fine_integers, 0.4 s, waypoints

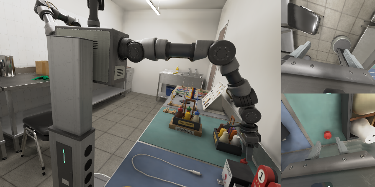R 89 -862 55, 0 -21 -98, 100 -1 0, 49. L 416 478 387, 0 0 -100, 0 -100 0, 110. Base. Camera -633 -534 462, 92 30 -27, 34 -93 10
8913,-86244,5479,21258,20979,-2223,4872,41591,47754,38691,-31415,-7,1,11000,0,0,0

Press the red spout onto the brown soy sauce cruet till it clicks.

8913,-86244,3479,21260,20973,-2229,4872,41616,47769,38694,-31415,-4,8,11000,22,2,9
